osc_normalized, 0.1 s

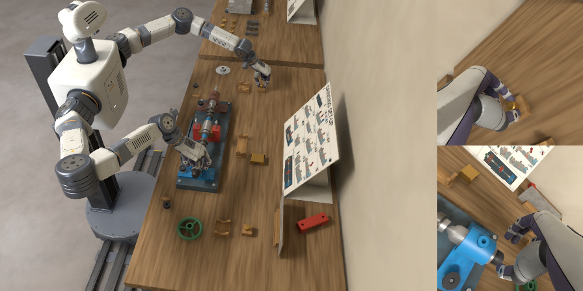R 491 -240 145, 0 -6 -100, 100 0 0, 43, tips 15 18 125, 23 76 125, 6 75 125, -10 41 66, -21 39 60. L 706 410 37, 0 1 -100, -100 0 0, 3, tips 15 -34 124, 16 -60 125, 6 -44 67, -10 -41 59, -21 -40 54. Base. Camera 691 -1041 1145, -10 67 -74, 99 14 0

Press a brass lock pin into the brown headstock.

[0.000, 0.000, 0.000, 0.000, 0.000, 0.000, 0.11, 0.000, 0.000, 0.000, 0.000, 0.000, 0.000, 0.000, 0.000, 0.000, 0.000, 0.000, 0.000, 0.000, 0.000, 0.000, 0.000, 0.000, 0.048, 0.000, 0.000, 0.000, 1.00, 0.000, 0.000, 0.000, 0.000, 0.000, 0.000, 0.000, -0.001, -0.010, 0.000, 0.000, 0.000, -0.001, -0.004, -0.007, 0.000, 0.000, 0.000]
